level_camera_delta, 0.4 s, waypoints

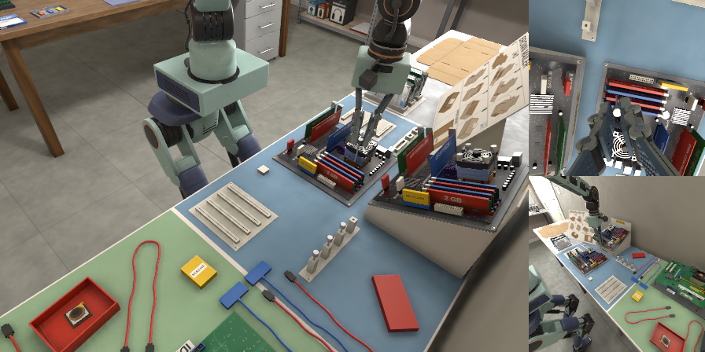R 234 452 619, 0 100 -1, -96 1 28, 10. Base. Camera 630, 3 69 73, 100 -5 0

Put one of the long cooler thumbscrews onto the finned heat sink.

R505501562500405501490 B500500500
